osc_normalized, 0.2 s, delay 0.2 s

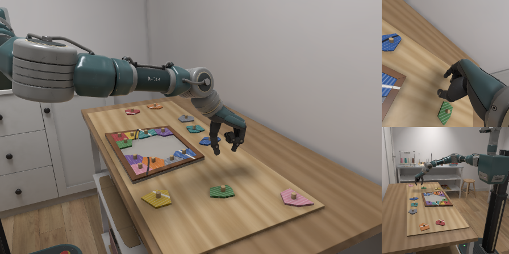R 587 -424 87, -2 -1 -100, 100 -4 -2, 22, tips 15 21 125, 15 72 126, 7 43 74, -10 40 66, -21 39 59. Base. Camera 169 -1063 460, 41 83 -38, 90 -44 -1

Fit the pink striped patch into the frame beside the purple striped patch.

[0.134, -0.296, -0.005, 0.000, -0.008, -0.272, 0.54, 0.000, 0.000, 0.000, 0.000, 0.000, 0.000, 0.000, 0.000, 0.000, 0.000, 0.000, 0.000, 0.000, 0.000, 0.000, 0.000, 0.000, 0.000]
